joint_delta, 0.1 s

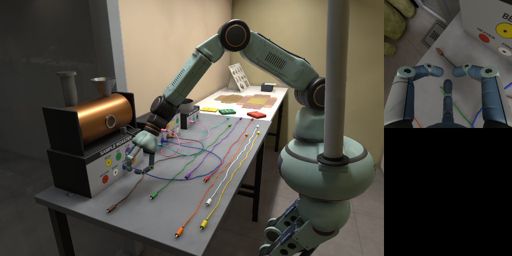R joints -29 46 89 70 23 46, 531 420 96, 22 59 -77, 22 -80 -55, 20, tips 0 -18 133, 16 9 133, -16 9 132. Torso joints 287. Base. Camera 4 1033 534, 40 -85 -34, -91 -42 -1

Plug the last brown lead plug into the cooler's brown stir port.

R499553410390590657501t500500500i500500500m501500500 B500500500
